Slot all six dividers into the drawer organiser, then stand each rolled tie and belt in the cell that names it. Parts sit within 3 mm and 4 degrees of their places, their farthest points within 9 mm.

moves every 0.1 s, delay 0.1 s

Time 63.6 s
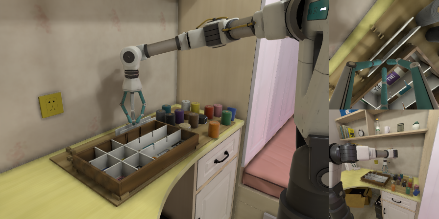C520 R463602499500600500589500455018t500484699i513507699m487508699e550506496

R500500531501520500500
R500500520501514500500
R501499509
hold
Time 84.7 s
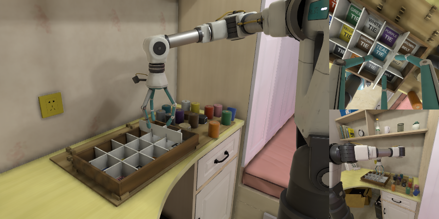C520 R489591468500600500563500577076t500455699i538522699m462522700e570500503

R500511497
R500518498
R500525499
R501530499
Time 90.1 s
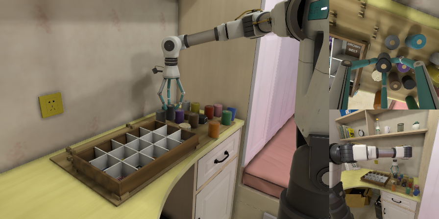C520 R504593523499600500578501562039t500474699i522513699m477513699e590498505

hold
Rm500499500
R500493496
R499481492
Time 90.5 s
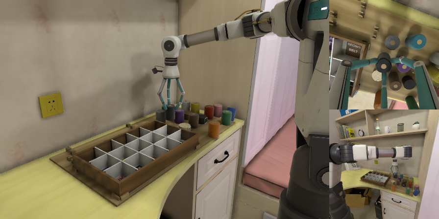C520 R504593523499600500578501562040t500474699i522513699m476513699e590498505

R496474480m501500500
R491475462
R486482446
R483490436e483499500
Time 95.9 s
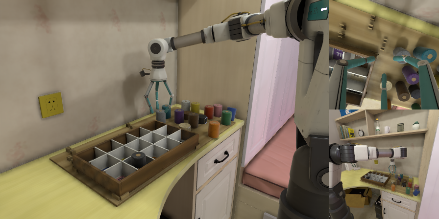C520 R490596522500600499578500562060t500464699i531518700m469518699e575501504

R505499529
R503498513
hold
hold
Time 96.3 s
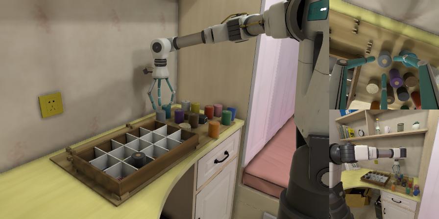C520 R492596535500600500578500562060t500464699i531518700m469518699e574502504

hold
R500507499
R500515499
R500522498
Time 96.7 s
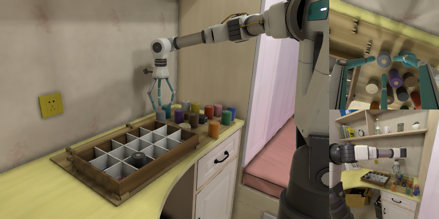C520 R492597535500600500578500562060t500464699i531518700m469518699e574502504

R501522498
R501515498
hold
hold
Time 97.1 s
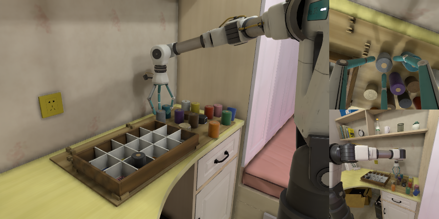C520 R492604535500600500578500562060t500464699i531518700m469518699e572505503

Rt500502500i498499500m502499500
Rt500504500i496498500m504498500
hold
Rt500504500i496497500m504498500
Rt500501500
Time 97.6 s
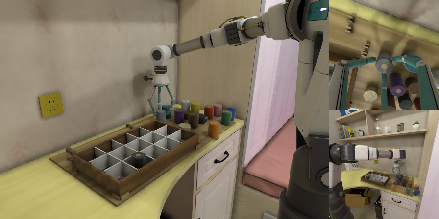C520 R492605535500600500578500562053t500467699i528516700m472516699e572505503

Rt500504500i494497499m505497499
Rt500500501i499500500m501500500
Rt500504499i495497499m505497499
R501496499t500504499i495497499m505497499
R501487499
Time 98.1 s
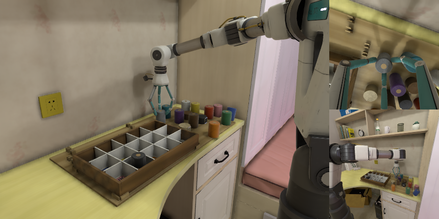C520 R492605535500600500578500562045t500470699i524514699m475514699e572505503

R500476499
R500468498i498499500m501499500e504488501
R501466498t500501500i499500500
R502475498
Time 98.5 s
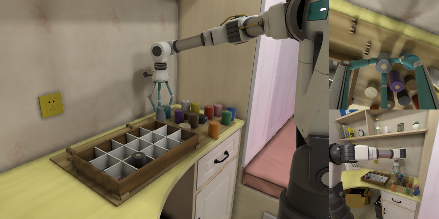C520 R492599535500600500578500562039t500473699i522512699m478513698e574503503

Rm500500501
Rt500500501
Ri500499500
hold
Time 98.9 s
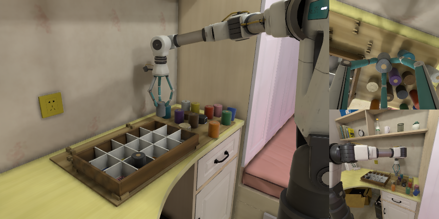C520 R492593535500600500578500562040t500473699i522513699m477513700e575500504

hold
Rt500502499i499500500m502499499
R500494497
R501483492t500501500
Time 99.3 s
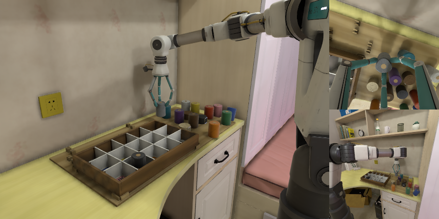C520 R492593535500600500578500562040t500473700i522512699m477513700e575500504

R502474482
R505474463
R507481446
R508489434
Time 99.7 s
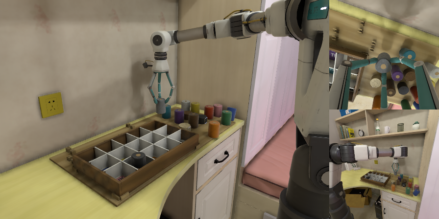C520 R493587530500600500578500562040t500473700i522513699m478513699e578498504

R508494430
R509497429
R509499429
R508499430
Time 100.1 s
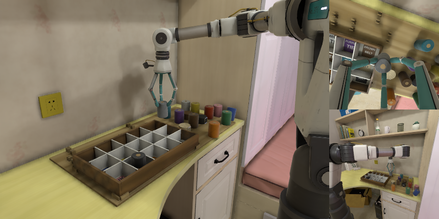C520 R495585507500600501578500562040t500473700i522513699m478513699e583497505

R508499430e497499500
R508498429e494499500
R508498429e488501499
R508499429e485502499
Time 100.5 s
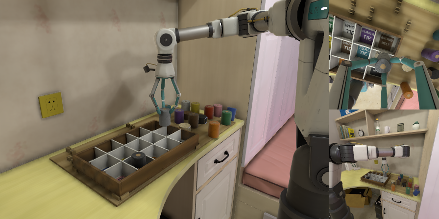C520 R498585484500600501578500562040t500473700i522513699m478513699e583497505

R508502431
R508509436
R507518447
R505531465
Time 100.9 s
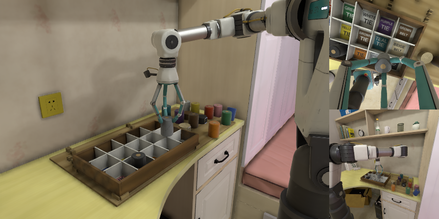C520 R500586461500600501578500562040t500473700i522513699m478513699e576498504

R502537482
R502536494
R501528498
R501517499
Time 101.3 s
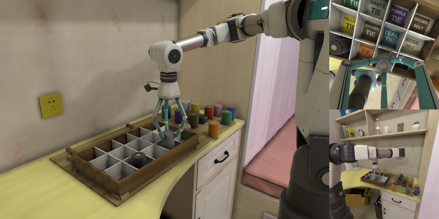C520 R501597452500600500578499562039t500473700i522513699m478513699e570503503

R501509499m500501500
R500503499t500498500i502501500m498502500
Rt500495500i505503500m495503500
Rt500493500i507504500m493503500
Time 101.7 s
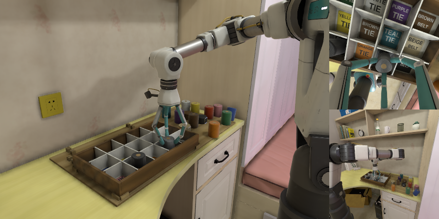C520 R501602452500600500578500562041t500473700i523513699m477514699e570505502

Rm495503500
hold
hold
hold
hold
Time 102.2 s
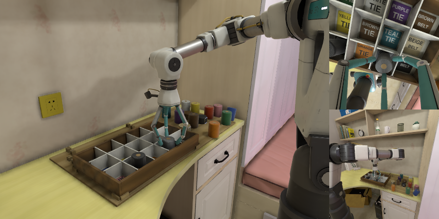C520 R501602452500600500578500562056t500466700i529517699m471517699e569505502

hold
R502485500
R506474503t500497500i502501500m498501500
R520472515
R536480528t500498500i502501500
R548491539
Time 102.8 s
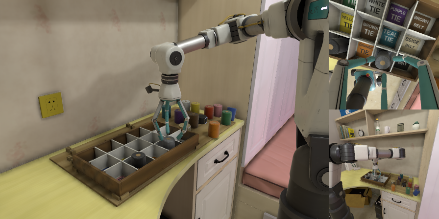C520 R503596454500600500578500562059t500464700i531518699m469518699e573502503

R554497544
R555501546
R555501546
R556501546
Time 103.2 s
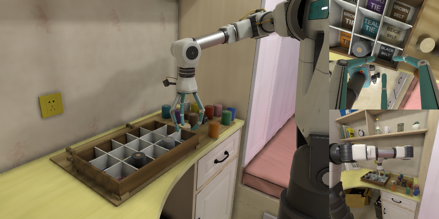C520 R520595468500600500578500562060t500463700i531518699m469518699e597497505

R556501545
R556501546e565486480
R554501545
R548501540
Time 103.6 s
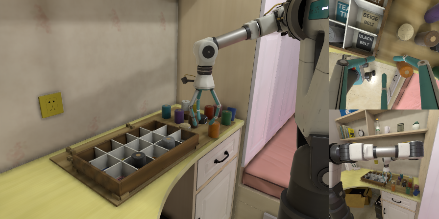C520 R539595484500600500578500562060t500463700i531518699m469518699e621491500

R540501532
R525500519
R512499509
hold
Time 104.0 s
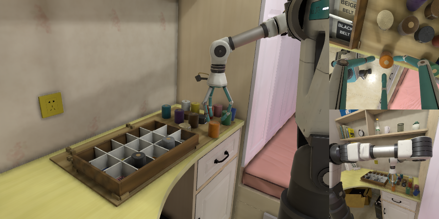C520 R553596496500600500578500562060t500463700i531518699m469518699e635488493

hold
hold
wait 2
R499500499
hold
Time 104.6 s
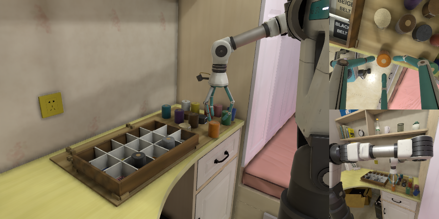C520 R554596497500600500578500562060t500463700i531518699m469518699e636487493

hold
hold
hold
R500506498
R500514498
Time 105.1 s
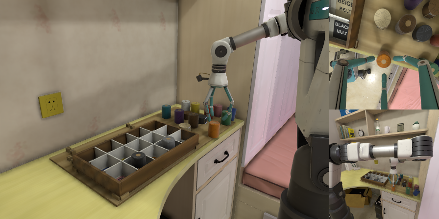C520 R554596497500600500578500562060t500463700i531518699m469518699e635487493

R499521498
R499522499
R500515499
hold
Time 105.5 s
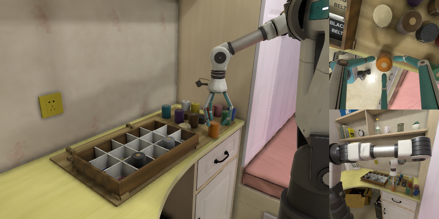C520 R553603497500600500578500562060t500463700i531518699m469518699e632488495

hold
Rt500503500i498499500m502499500
R500499499t500505500i496498500m504498500
Rt500506500
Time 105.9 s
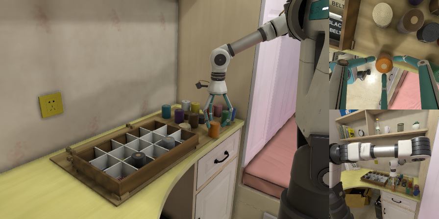C520 R553605497500600500578500562058t500465700i531518699m470518699e631488495

Rt500505500i496498500m504498500
Rt500503499i497498499m503498499
Rt500505499i494496499m506496499
Rt500502500i499499500m501499500
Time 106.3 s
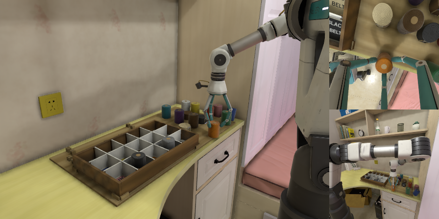C520 R553605497500600500578500562047t500471699i526515699m474515699e631488495

Rt500504499i496498499m504498499
R500497498m503498500
R501488498t500503500i497499500m502499500
R501477499t500501500i499500500
R501468499e516499492
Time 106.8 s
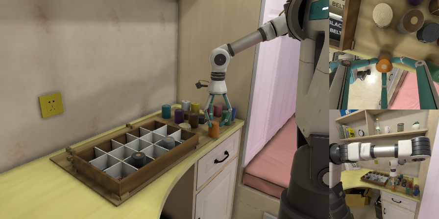C520 R553604497500600500578500562041t500474699i523514699m477514699e632488495

R500467498t500501500i499499500
R500476498
R500487498i500499500m500499500
hold
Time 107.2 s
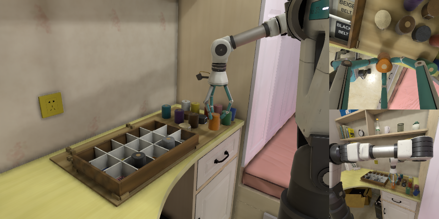C520 R553594497500600500578500562041t500474699i524514699m477514699e636488493

hold
hold
R499484498
R496470495
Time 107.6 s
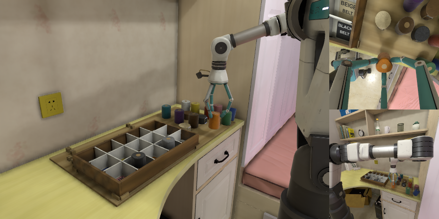C520 R553593497500600500578500562041t500475699i524514699m476513699e636488492

R484462484
R470464471m500501500
R456476462500501500500
R447487459t500500501
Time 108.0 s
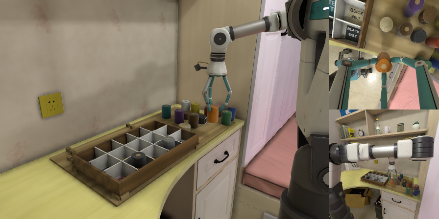C520 R549583493500600500578500562041t500475699i524514699m476514699e635487493

R444495456m500499500
R445498454499501500500
R447499450t500501499i499500500m501499500
R451499448500502500500
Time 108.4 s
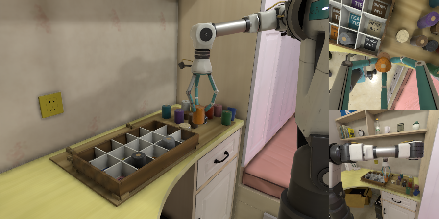C520 R531580479500600500579500561042t500474700i524513699m475514699e615492501

R452499446e431512509
R453498445
R452498447500501501500
R451499448
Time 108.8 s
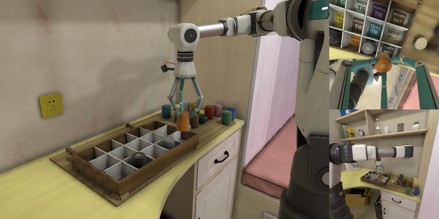C520 R514580461500600500580500560042t500474699i524514699m476514699e589497505

R450500450500501501500
R451504452500501501500
R459516460
R471530470500501500500e460514485
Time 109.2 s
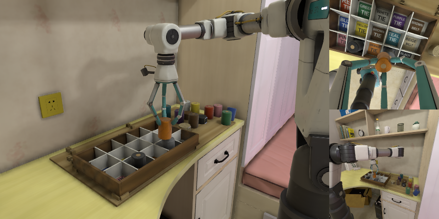C520 R496581445500600500581500559042t500474699i524514699m476514699e564501501

R484541483
R494545492
R500541498
R501532499
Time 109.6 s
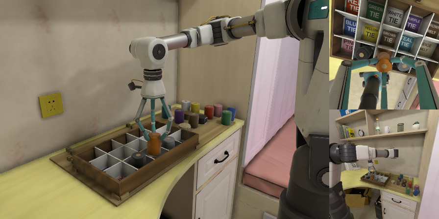C520 R488593437501600500581499558042t500474699i524514699m476514699e552506497

R501520499
R501511499
R500504499t500499500i501500500m499500500
Rt500494500i504502500m497502500
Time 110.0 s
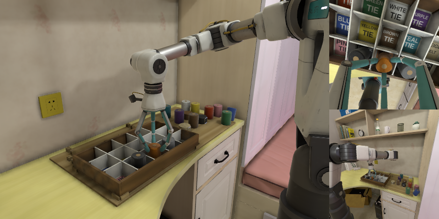C520 R488602437500600500581500558042t500474699i524514699m476514699e552510496

Rt500492500i505503500m495503500
Ri504503500
Rt500497500
hold
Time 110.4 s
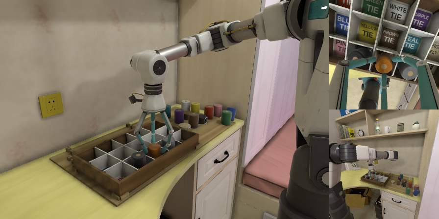C520 R488602437500600500581500558054t500467699i528517699m471516699e552510496

Ri501500500
hold
hold
hold
hold
R502499499
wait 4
R501485501
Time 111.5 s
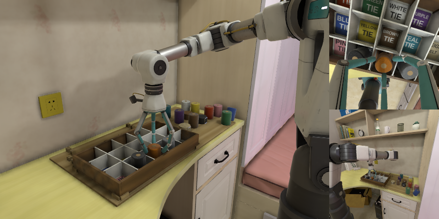C520 R489602437500600500581500558055t500466699i530517699m471517699e552510496

R502474505t500497500i502501500m497502500
R507471522
R512480540t500498500m498501500
R517490557
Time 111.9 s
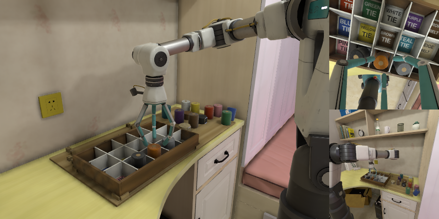C520 R490596441500600500581500558060t500463699i531518699m468518699e554507497

R519496565
R520499567
R520500567
R519500567
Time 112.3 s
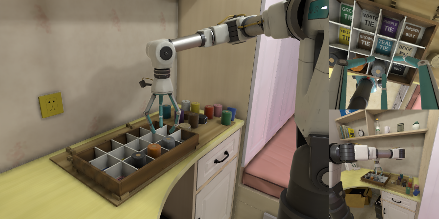C520 R496594463500600500581500558060t500463699i531518699m468518699e571504503

R519500567
R520500567
R520501567
R520500567
